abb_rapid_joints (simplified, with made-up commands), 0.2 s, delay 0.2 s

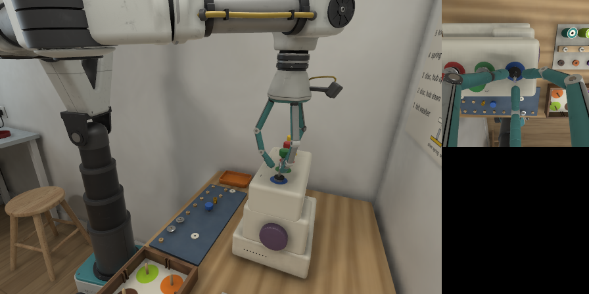R joints 90 34 -87 67 -92 93 -16, 644 -176 273, -1 0 -100, -66 -75 0, 24, tips 0 -19 199, 16 10 199, -16 10 199. Torso joints 420. Base. Camera 615 -671 500, -20 91 -36, 98 22 1
MoveAbsJ [90.3,34.2,-86.6,66.6,-91.5,93.0,-16.3], v10, fine, tool0;
g_MoveTo 24.2;
Set_thumb [0.0,-18.7,199.4];
Set_index [15.7,9.5,199.3];
Set_middle [-15.8,9.5,199.4];
Set_torso [420.2];
Set_base [0.0,0.0,0.0];

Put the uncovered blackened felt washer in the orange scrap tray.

MoveAbsJ [88.5,34.4,-87.0,67.0,-92.4,90.9,-16.0], v40, fine, tool0;
g_MoveTo 24.1;
Set_thumb [0.0,-18.1,199.4];
Set_index [15.5,9.6,199.4];
Set_middle [-16.2,9.0,199.4];
Set_base [-0.1,0.0,0.0];
